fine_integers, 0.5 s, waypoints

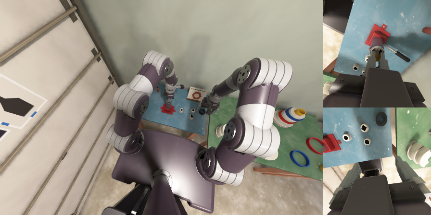R 413 -184 909, 0 0 -100, 0 -100 0, 94. L 464 87 860, 0 1 -100, 94 34 0, 12. Base. Head 16 62. Camera 4 17 1592, 45 13 -88, 27 -96 0
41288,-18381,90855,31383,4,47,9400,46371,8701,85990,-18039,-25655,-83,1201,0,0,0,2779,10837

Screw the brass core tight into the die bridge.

41333,-18394,90840,31399,-3,-34,9400,46319,8708,85839,-28940,-12145,-20,0,23,39,0,2761,10812
